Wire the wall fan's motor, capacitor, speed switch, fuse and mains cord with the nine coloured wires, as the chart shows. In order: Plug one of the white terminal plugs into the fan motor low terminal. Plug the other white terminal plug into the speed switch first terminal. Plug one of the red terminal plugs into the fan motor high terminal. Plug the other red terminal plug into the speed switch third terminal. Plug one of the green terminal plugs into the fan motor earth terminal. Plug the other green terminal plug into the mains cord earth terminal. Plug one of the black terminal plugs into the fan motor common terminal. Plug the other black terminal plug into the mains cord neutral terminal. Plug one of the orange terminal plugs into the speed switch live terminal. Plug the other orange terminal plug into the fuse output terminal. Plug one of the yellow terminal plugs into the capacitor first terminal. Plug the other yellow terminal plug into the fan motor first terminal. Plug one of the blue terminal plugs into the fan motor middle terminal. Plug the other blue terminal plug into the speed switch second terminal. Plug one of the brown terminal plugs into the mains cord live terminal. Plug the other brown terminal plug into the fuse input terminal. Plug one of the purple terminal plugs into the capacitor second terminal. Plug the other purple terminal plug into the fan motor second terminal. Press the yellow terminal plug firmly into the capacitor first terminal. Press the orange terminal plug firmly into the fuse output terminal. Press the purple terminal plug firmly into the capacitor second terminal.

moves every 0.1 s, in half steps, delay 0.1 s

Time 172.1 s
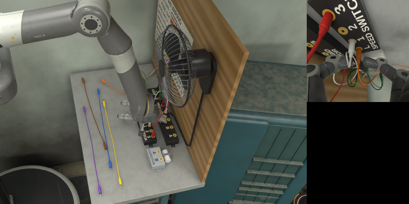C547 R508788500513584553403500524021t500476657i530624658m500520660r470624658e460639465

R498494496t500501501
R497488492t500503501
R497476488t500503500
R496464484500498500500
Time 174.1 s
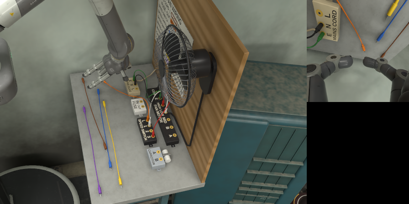C547 R462774554482592536414502450019t500478658i530623658m500520660r470625657e436623511

R468542545491476507500
R479544530493478507500
R490536519495482508500
R495522510495486506500
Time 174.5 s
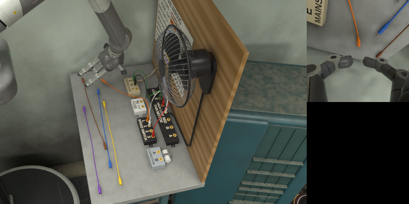C547 R455783563470592526425494435019t500478658i530623658m500520660r470625657e433635521

R498510504498492502500
hold
R500500498500500500500
hold
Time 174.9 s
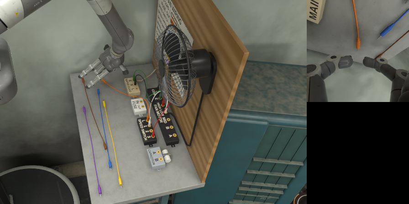C547 R455785564467592523428491431019t500478658i530623658m500520660r470625657e433637523

hold
R500512498500498500500
R498526498
R498542496500498500500
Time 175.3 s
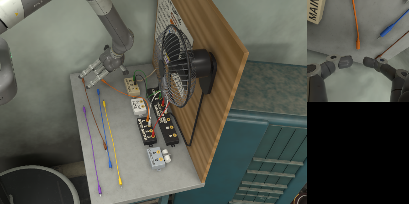C547 R455787564467592522429491430019t500478658i530623658m500520660r470625657e434639523

R499552494500498500500
R499550494500498500500
R498540496502498500500
R500528500502498498500
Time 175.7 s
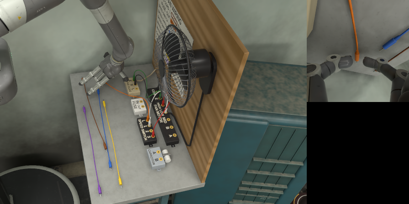C547 R454797563466592521430491429019t500478658i530623658m500520660r470625657e436649523

R500516500500498498500
R498510500
R498508498t500498502
hold
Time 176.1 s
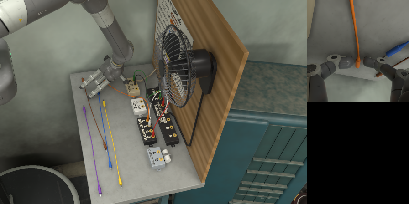C547 R455800563467592522431492428017t500480656i530623658m500520660r470625657e436650524

Rt500497503
Rt500501503m500496500
Rt500502502m500495500
Rt500503502m500495500
Rt500503501m500495500
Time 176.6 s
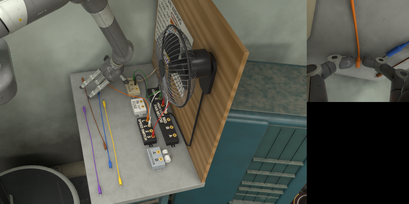C547 R455800563467592522431493428013t500481657i530623658m500517660r470625657e436650524

Rm500495500
Rt500502501m500495500
Rt500502502m500495500
Rt500503502m500495500
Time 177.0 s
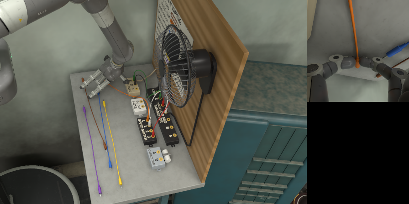C547 R455800563467592522431493428004t500484656i530623658m500511660r470625657e436650524

Rt500501500i500501499m500496497
Rt500506497i500498502m500487492r500496503
Rt500511493i500494505m500480485r500493506
Rt500512493i500491507m500478484r500493506
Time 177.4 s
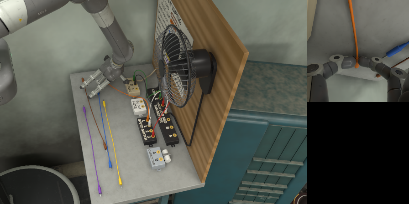C547 R455800563467592522431492428004t500484657i530622659m500511661r470622659e436650524

R496506498t500514493i500490508m500476484r500492506
R496500500i500490507r500492506
R498494500i500491507r500492506
R500482502m500476483r500492505
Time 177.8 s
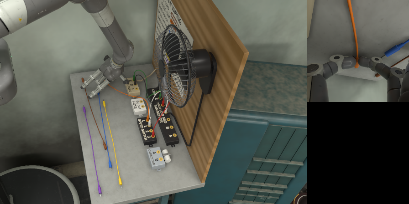C547 R454799563466592520431491428003t500484658i530616665m500510661r470613666e436649524

R500472500t500514491i500492505r500492505
R500474500t500512492i500496503m500478485
R500482500t500509494i500497502m500483489r500492504
R500490500t500506496i500495503m500488493
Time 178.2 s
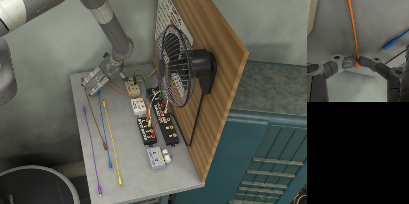C547 R454794563467592521431492428003t500484658i530608670m500510661r470605672e435644523

Ri500498501r500494503
Ri500502499r500495502
hold
hold
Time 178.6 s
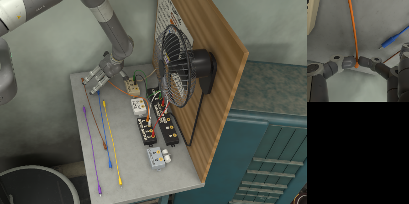C547 R454793563467592521431492428003t500484658i530603674m500510661r470596676e435644523

hold
R502490496505498486500
R505478492513496473500e507442471
R505466488513498467500t500507496i500502498m500487492e512430455
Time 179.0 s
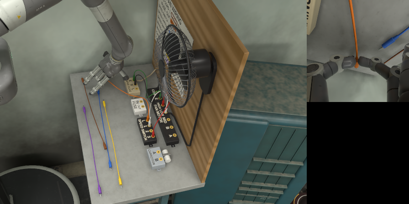C547 R455792563473593524431499427003t500484658i530606672m500510661r470595676e436638520

R509460485509498467500t500509494m500485490e515430445
R511456485507500469500t500510494m500483489e520438436
R511456485507502471500t500511493m500481487
R512458483503502472500t500513492m500479485
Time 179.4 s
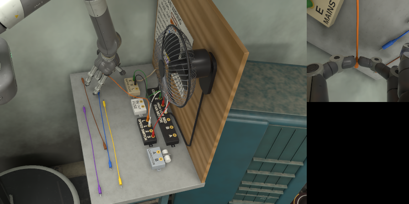C547 R457783560496595531434521428003t500484658i530602674m500510661r470595676e441625505

R516458481500502474500t500514491m500477484
R520460480501502472500
R526464476497504470500t500516490m500476483
R542466464493508465500
